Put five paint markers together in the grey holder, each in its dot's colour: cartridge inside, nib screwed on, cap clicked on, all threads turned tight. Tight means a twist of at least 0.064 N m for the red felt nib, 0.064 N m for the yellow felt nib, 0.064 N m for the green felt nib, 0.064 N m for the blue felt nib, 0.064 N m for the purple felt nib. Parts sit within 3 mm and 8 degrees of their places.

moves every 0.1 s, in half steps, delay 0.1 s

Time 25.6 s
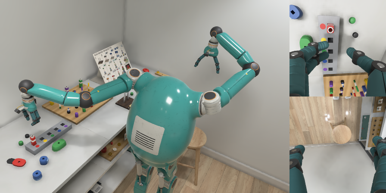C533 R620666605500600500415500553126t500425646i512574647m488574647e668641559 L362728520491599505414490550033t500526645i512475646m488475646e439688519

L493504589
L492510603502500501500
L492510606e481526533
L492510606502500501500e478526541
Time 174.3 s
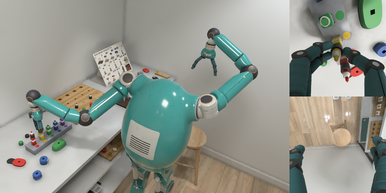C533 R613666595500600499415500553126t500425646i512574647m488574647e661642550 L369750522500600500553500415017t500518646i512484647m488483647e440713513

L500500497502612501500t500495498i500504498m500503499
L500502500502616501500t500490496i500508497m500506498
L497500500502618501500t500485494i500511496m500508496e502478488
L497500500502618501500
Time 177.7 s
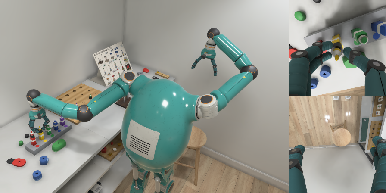C533 R613666595500600500415500553126t500425646i512574647m488574647e661642550 L369749523500600500564500576023t500521646i512481647m488480646e441700505

L497498500500390500500e500518510
L500498500498390499500t500501500
L499500502498390499500e497520513
L497500500498390499500
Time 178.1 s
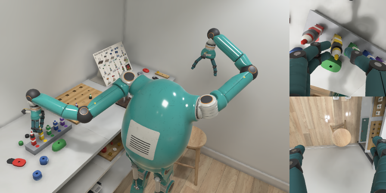C533 R613666595500600499415500553126t500425646i512574647m488574647e661642550 L369749523500600500486500599026t500522646i512479647m488479646e440704507

L498502499498390499500e497520513
L500500497498390499500
L498500499498390499500e496520515
L498500499498390499500
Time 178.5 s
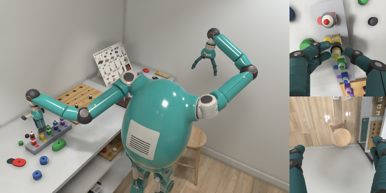C533 R613666595500600500415500553126t500425646i512574647m488574647e661642550 L369749523500600500417500556026t500523646i512479647m488479646e440708510

L498502499498390499500e498524519
L500500497498390499500e498514512
L500500500498392499500
L501500498498392499500e502498497
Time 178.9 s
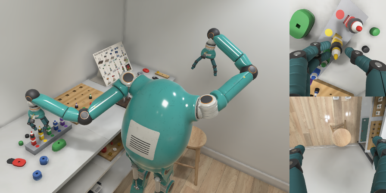C533 R613666595500600499415500553126t500425646i512574647m488574647e661642550 L369749522500600500403500476026t500523646i512479647m488479646e439711513

L501500498498390499500
L502500497498390499500e502500497
L502500501500390500500
L501500498500390500500e502500497
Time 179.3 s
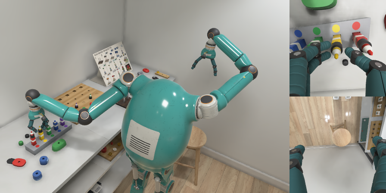C533 R613666595500600500415500553126t500425646i512574647m488574647e661642550 L369749522500600500452500412026t500523646i512479647m488479646e440712512

L500502500498390499500e501494496
L501504498498390499500
L502504501500390500500e503504500
L502504501500398500500
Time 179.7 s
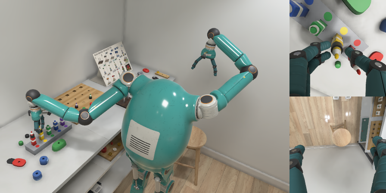C533 R613666595500600500415500553126t500425646i512574647m488574647e661642550 L369749522500600500533500406026t500523646i512479647m488479646e440712512

L503502500498436499500
L502502501501478498500
hold
L500500500500500500500
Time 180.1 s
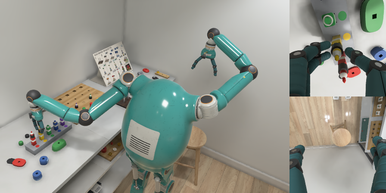C533 R613666595500600500415500553126t500425646i512574647m488574647e661642550 L369750522500600500567500426026t500523646i512479647m488479646e440713513

hold
hold
Lt500496500i500505500m500504500
L500502500t500495500m500505500
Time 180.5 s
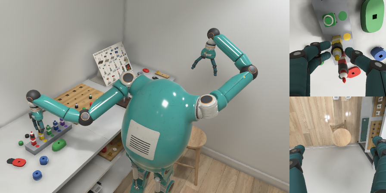C533 R613666595500600500415500553126t500425646i512574647m488574647e661642550 L370750522500600500567500426025t500522646i512479647m488479646e440713513

Lt500495500i500505500
L500502500500508500500t500495500i500506500m500505500
L498500499500548500500t500499500i500506500m500505500
L498500499502592501500t500497499i500502499m500501499
